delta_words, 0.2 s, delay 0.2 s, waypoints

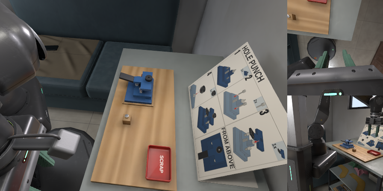R -169 321 71, -1 100 0, 11 0 -99, 44. Camera 1346, 2 77 64, 100 -3 0

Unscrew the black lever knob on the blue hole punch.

R right 45 down 13 away 90 cw 17 tipright 1
